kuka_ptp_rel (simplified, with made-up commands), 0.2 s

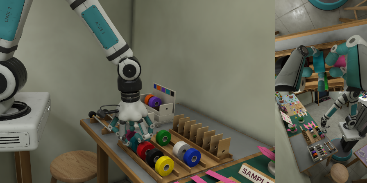R joints 3 10 134 4 31 -52, 449 -14 38, 8 3 -100, 70 71 8, 48, tips 0 -17 144, 25 -8 109, 16 22 109, -30 42 148, -26 -9 108. Torso joints 593. Base. Camera 300 -808 448, 19 94 -28, 98 -18 4

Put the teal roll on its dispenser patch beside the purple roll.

GRIP(34.0)
SET_thumb({thumb_x 0.0, thumb_y -6.7, thumb_z 2.1})
